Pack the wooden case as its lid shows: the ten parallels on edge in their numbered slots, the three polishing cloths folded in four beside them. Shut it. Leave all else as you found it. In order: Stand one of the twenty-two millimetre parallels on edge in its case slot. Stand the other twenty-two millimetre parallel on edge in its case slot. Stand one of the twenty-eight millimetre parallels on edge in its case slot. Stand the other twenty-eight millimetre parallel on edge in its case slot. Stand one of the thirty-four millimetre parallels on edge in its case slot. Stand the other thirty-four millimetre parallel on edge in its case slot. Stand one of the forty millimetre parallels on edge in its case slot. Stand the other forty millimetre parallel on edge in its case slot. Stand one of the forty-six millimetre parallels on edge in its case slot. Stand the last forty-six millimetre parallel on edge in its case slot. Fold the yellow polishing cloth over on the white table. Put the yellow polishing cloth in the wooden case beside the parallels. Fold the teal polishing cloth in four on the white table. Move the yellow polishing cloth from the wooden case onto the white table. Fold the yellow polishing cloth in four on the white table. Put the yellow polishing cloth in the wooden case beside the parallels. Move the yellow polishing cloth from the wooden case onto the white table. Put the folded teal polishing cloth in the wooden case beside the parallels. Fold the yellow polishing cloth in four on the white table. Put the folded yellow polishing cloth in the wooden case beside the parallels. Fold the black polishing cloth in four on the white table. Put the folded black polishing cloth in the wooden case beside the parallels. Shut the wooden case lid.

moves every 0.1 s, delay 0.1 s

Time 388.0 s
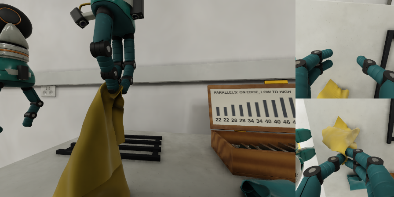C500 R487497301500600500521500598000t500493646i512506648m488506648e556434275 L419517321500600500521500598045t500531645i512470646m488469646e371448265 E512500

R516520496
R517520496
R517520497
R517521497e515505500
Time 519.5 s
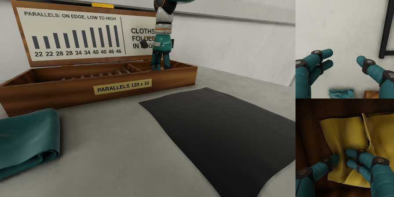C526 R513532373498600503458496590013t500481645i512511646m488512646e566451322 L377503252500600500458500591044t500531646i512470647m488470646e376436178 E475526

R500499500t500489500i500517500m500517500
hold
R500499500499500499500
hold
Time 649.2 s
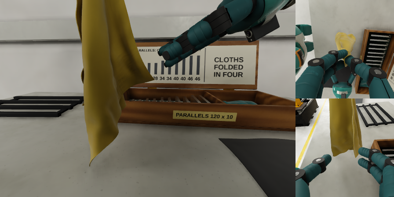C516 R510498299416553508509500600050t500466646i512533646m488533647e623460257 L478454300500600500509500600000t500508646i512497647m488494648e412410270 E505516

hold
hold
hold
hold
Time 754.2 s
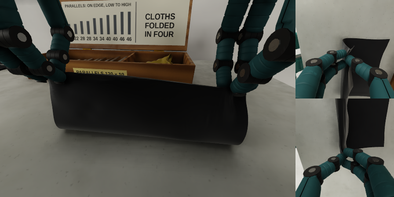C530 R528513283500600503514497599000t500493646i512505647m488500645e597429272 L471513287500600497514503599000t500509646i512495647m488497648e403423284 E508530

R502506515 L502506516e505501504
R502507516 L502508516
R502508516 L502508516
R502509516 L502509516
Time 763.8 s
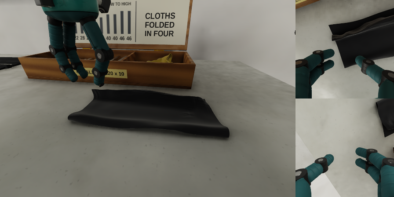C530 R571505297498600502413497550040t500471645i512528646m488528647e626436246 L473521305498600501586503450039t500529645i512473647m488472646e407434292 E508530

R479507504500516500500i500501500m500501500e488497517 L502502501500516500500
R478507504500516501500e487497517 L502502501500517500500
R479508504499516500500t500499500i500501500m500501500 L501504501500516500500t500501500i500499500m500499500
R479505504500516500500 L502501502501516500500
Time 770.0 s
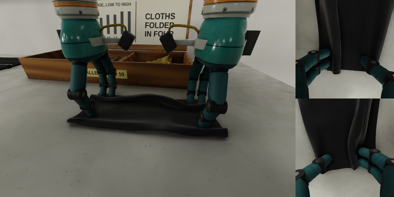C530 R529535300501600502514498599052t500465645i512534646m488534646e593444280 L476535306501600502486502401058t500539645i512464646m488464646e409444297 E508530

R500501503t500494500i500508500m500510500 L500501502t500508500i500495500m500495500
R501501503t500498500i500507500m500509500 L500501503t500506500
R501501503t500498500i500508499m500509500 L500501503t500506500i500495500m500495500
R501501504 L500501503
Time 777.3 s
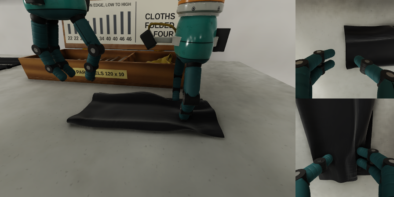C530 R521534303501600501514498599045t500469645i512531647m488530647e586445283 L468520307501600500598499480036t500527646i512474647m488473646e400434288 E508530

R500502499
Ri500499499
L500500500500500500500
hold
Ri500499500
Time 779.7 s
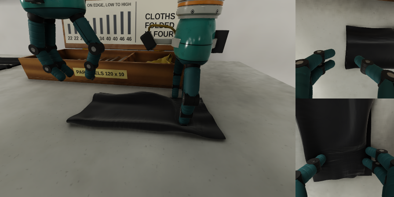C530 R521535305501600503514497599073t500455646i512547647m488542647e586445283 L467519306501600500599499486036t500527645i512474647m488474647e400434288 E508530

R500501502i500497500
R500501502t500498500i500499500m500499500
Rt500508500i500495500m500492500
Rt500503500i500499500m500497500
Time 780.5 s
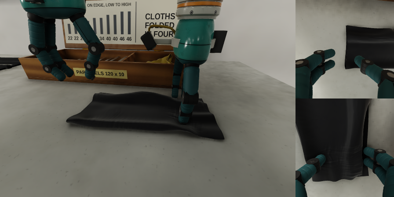C530 R521535305501600502514498599068t500457645i512541647m488543647e586445283 L467519307501600500599499486036t500527645i512474647m488474647e400434288 E508530

R500498500t500505500i500494500m500494500
R500494501m500496500
R501491500t500502500
R502488500500499500500t500490500i500510500m500508500
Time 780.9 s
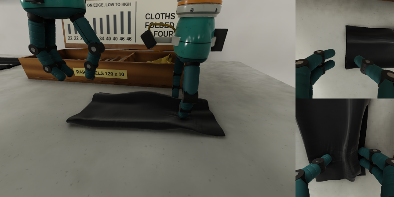C530 R522534305501600503514497599050t500467645i512532646m488535646e586445283 L467519306501600500599499486036t500527645i512474647m488474647e400434288 E508530

R503485499500497500500t500494500i500506500m500503500
R508485498500494500500t500490500i500510500m500508500
R513486498500490500500t500498500i500502500m500501500
R517486497500487500500
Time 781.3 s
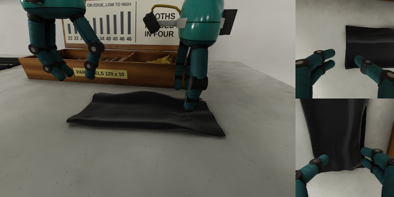C530 R523528305501600503509497600061t500460645i512538646m488539646e589442281 L467519306501600500599499486036t500527645i512474647m488474647e400434288 E508530

R519486497500485500500t500504500i500496500m500496500e519491488
R520486497500484500500t500509500i500494500m500494500e519491487
R520486496500484500500t500503500i500497500m500497500e520493486
R521487496500484500500t500504500i500496500m500495500e521494485
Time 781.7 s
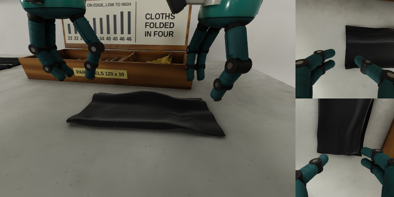C530 R531521304500600503487497599058t500462645i512537646m488538646e597438276 L467519306501600500599499486036t500527645i512474647m488474647e400434288 E508530

R521487496500483500500t500508499i500493499m500493499
R521487497500483500500t500503500i500497500m500497500
R521487497500484500500t500504500i500496500m500496500
R522489496499484499500t500511498i500491499m500491499
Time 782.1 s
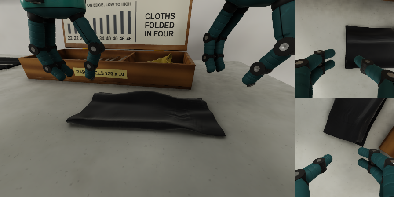C530 R540515302499600503463497593046t500469645i512531646m488532646e606436269 L467519307501600500599499486036t500527645i512474647m488474647e400434288 E508530

R523491496499484499500t500501501i500498501m500498501
R524492497500484500500t500508499i500493499m500493499
R524493496500484500500t500495502i500503501m500502501
R525493496500484499500
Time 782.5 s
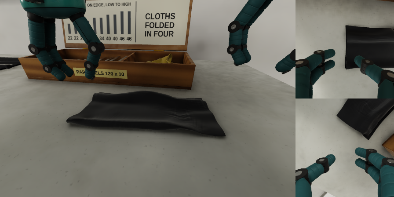C530 R551511300498600502441497581037t500473645i512527646m488527646e614436262 L467519307501600500599499486036t500527645i512474647m488474647e400434288 E508530

R525493496500483499500t500495501e514497482
R525492496500483499500m500502500
R524492497500484500500
R524494496499484500500
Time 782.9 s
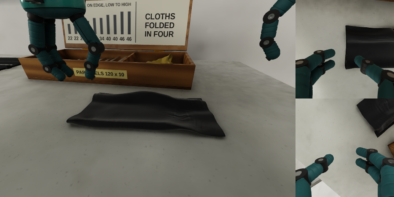C530 R562508298499600502423498564042t500470646i512529647m488529647e621435253 L467519306501600500599499486036t500527645i512474647m488474647e400434288 E508530

R524493496500484499500
R524492497500484499500
R525493496500483499500
R525493496500483500500
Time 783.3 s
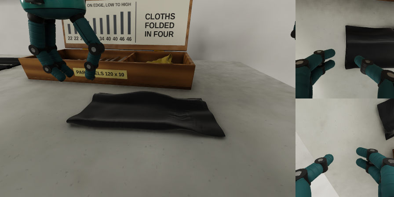C530 R572505296499600501410499543042t500470646i512529647m488529646e626436245 L467520306501600500599499486036t500527645i512474647m488474647e400434288 E508530

R524493496500484500500
R520494497500487499500
R516495498499489499500
R510497499499493500500 L500500500
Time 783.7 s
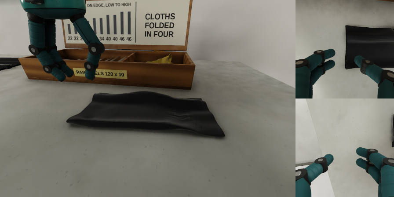C530 R583502294499600501402499521042t500470646i512529647m488529646e630437237 L467520306501600500599499486036t500527645i512474647m488474647e400434288 E508530

R505499500500497500500
hold
hold
hold
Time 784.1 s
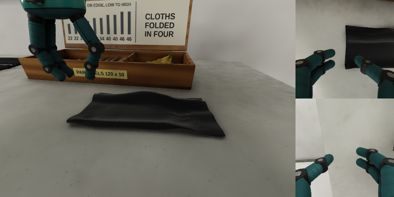C530 R586501294499600500401499514042t500470646i512529647m488529646e631437235 L467520306501600500599499486036t500527645i512474647m488474647e400434288 E508530

L501501500
L501502500
L503506499500499500500
L505510498500498500500
L508513497500498500500
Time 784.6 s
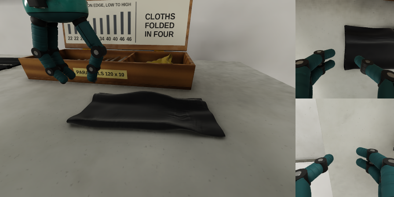C530 R586501294499600500401499514042t500470646i512529647m488529646e631437235 L468521306501600500599499487036t500527645i512474647m488474647e401435289 E508530

L509515497500498500500
L509516497500498500500
L507515498500498500500
L505512498
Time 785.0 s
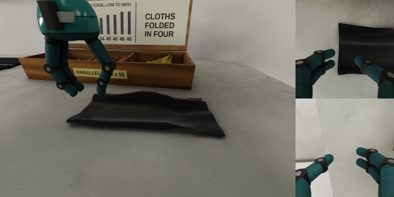C530 R586501294499600500401499514042t500470646i512529647m488529646e631437235 L472528305500600500599500490036t500527645i512474647m488474647e405437292 E508530

L503510499500499500500
L501509499
L500508500
L500507501
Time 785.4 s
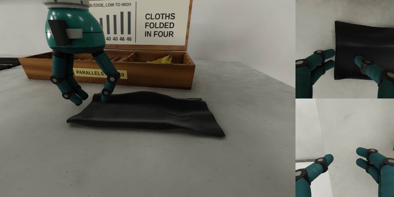C530 R586501294499600500401499514042t500470646i512529647m488529646e631437235 L473532304500600500600500491036t500527645i512474647m488474647e407440294 E508530

L500507500
L500506500
L500504500
L500502500
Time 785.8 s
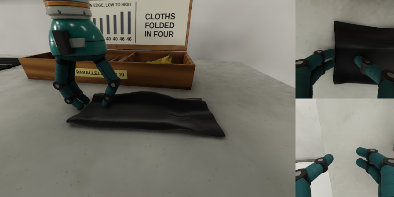C530 R586501294499600500401499514042t500470646i512529647m488529646e631437235 L473535304500600500600500491036t500527645i512474647m488474647e408442295 E508530

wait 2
Lt500496501i500505500m500505500
L500501500
Lt500496500i500505500m500505500
L499502500t500494500i500506500m500505500
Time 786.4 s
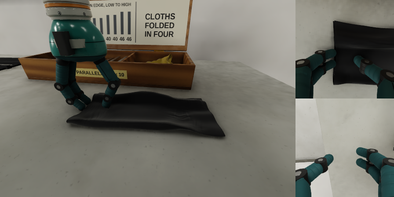C530 R586501294499600500401499514042t500470646i512529647m488529646e631437235 L473535304501600500600499491031t500525646i512477647m488477647e408442295 E508530

Lt500494500i500505500m500505500
Li500506500m500505500
Lt500495500i500506500m500505500
Lt500495500i500506500m500505500
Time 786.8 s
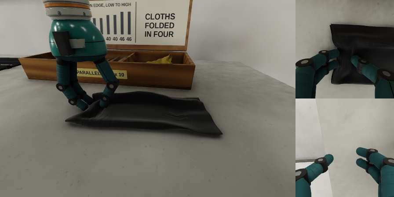C530 R586501294499600500401499514042t500470646i512529647m488529646e631437235 L473535304501600500600499491020t500520646i512483647m488482647e408442295 E508530

Lt500495500i500506500m500505500
Lt500495500i500506500m500505500
Lt500495500i500506500m500505500
Lt500495500i500506500m500506500
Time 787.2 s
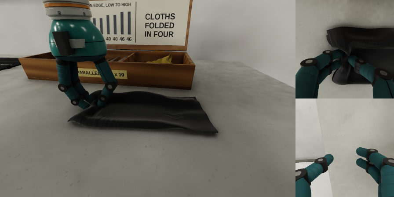C530 R586501294499600500401499514042t500470646i512529647m488529646e631437235 L473535304501600500600499491010t500515646i512489647m488487647e408442295 E508530

Lt500495500i500507500m500506500
Lt500499500i500507499m500506500
Li500508498m500507499
Li500507498m500507499
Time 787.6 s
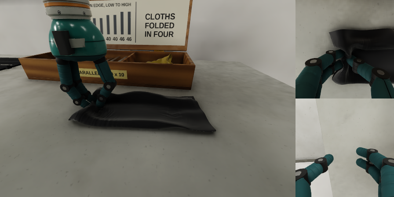C530 R586501294499600500401499514042t500470646i512529647m488529646e631437235 L473535304501600500600499491003t500512646i512493648m488492648e408442295 E508530

Lt500498499i500504498m500503499
Lt500494498i500506497m500505498
Lt500490496i500509496m500507496
Lt500489496
Lt500490496
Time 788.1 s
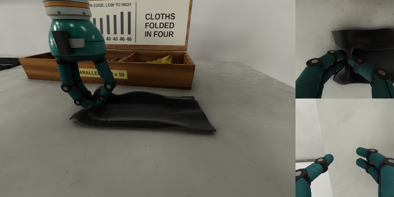C530 R586501294499600500401499514042t500470646i512529647m488529646e631437235 L473535304501600500600499491002t500513646i512495648m488494647e408442295 E508530

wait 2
L500502500500500500500
Lt500490496i500510496m500508497
hold
L500501500
R500500500 L501498500e503495500
L501496500
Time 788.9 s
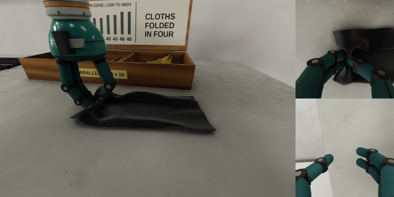C530 R586501294499600500401499514042t500470646i512529647m488529646e631437235 L473535304501600500600499491000t500512646i512496648m488495647e408442295 E508530

L501493500i500508496
L501491500
L502491499
L503491499
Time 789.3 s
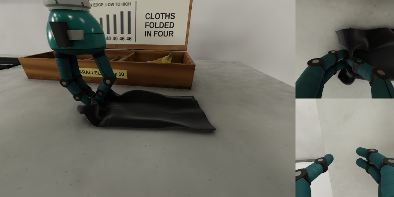C530 R586500294499600500401499514042t500470646i512529647m488529646e631437235 L473532304501600500600499491000t500512645i512497647m488495647e408439295 E508530

L504489500
R500500500 L506488500
L507487500
L507487499
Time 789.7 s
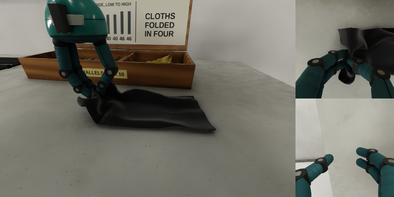C530 R586501294499600500401499514042t500470646i512529647m488529646e631437235 L475527304500600500600500491000t500512645i512497647m488495647e408437294 E508530

L506489499
L505492499
L503495500
hold
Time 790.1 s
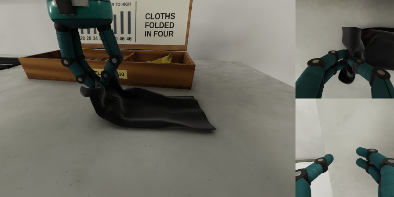C530 R586501294499600500401499514042t500470646i512529647m488529646e631437235 L478522304500600500600500491000t500512645i512497647m488495647e410435294 E508530

hold
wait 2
L501499500
L503498499
L507494499
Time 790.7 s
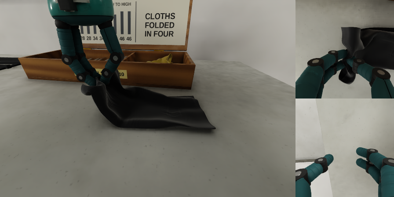C530 R586501294499600500401499514042t500470646i512529647m488529646e631437235 L478522304500600500600500491000t500512645i512497647m488495647e410435294 E508530

L511491499
L516489499
L519488499500499501500
L521488498500499502500e522489504
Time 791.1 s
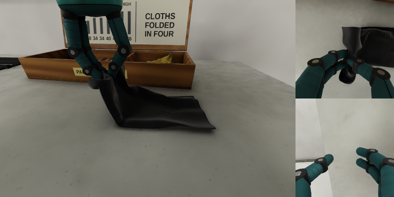C530 R586501294499600500401499514042t500470646i512529647m488529646e631437235 L483518304500600500600500491000t500512645i512497647m488495647e414433295 E508530

L522490498500499503500
L524492498500499504500
L524496497500499505500
L525498498501500506500
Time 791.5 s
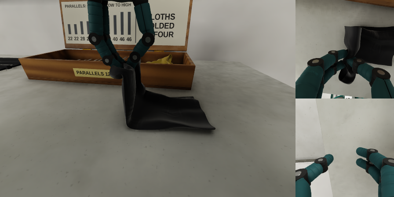C530 R586501294499600500401499514042t500470646i512529647m488529646e631437235 L492514303495600500600505493000t500512645i512497647m488495647e425430297 E508530

L525501498501499507500
L524505497500499507500
L524507497500499507500
L522510498501499508500
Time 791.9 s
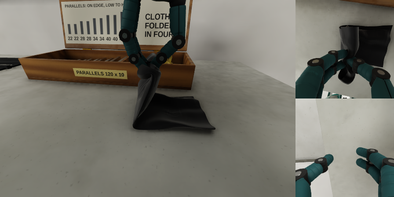C530 R586501294499600500401499514042t500470646i512529647m488529646e631437235 L503515302485599501599515494000t500512645i512497647m488495647e442430300 E508530

L521512499501499508500
L520513498501499507500
L517514498500499506500e533510497
L514514499500499506500e529509496
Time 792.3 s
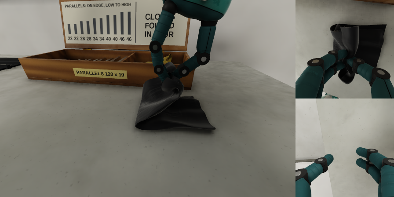C530 R586501294499600500401499514042t500470646i512529647m488529646e631437235 L512519301474596502596526496000t500512645i512497647m488495647e459434300 E508530

L512513499501499505500
L510512499501500504500
L508512499500500503500
L508510500500500502500
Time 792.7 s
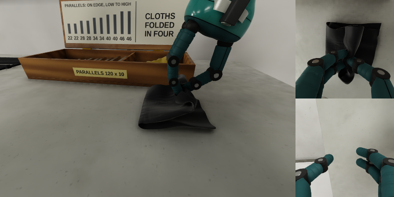C530 R586500294499600500401499514042t500470646i512529647m488529646e631437235 L517525301466594502594534497000t500511645i512497647m488495647e470438298 E508530

L508509500500500502500
L508508499
L507506499
L504503500
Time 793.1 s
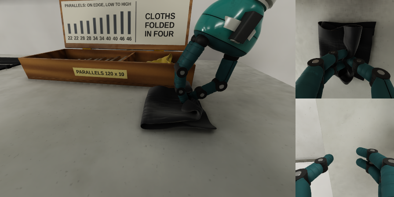C530 R586501294499600500401499514042t500470646i512529647m488529646e631437235 L521529301463593501593537497000t500511645i512497647m488495647e475442297 E508530

L502502500
hold
hold
hold
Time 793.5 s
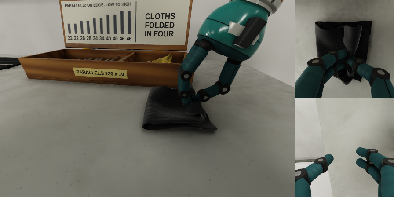C530 R586501294499600500401499514042t500470646i512529647m488529646e631437235 L522530301463593501593537497000t500511645i512497647m488495647e477443297 E508530

hold
Li500507496m500506497
L500499500t500495498i500502498m500502498
L501499500t500501499i500494499m500495499
Lt500504500i500490499m500491500
Li500490499m500491500
hold
